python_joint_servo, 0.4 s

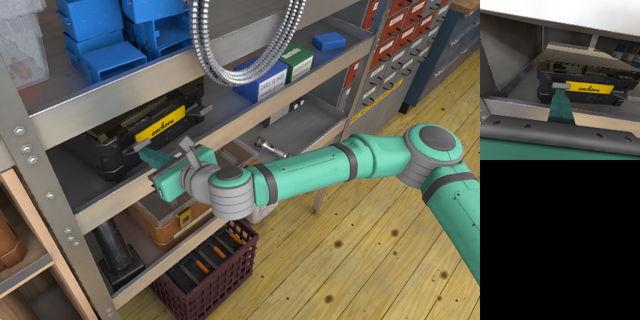R joints 41 93 -90 107 -156 67 -98, 863 89 90, 94 2 -34, 2 -100 0, 0. Camera 342 374 660, 46 -53 -71, -71 -70 6
arm.servo_j([0.712, 1.626, -1.565, 1.871, -2.717, 1.164, -1.716])
arm.gripper.move(0.000)

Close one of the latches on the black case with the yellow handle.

arm.servo_j([0.690, 1.631, -1.553, 1.819, -2.787, 1.129, -1.702])
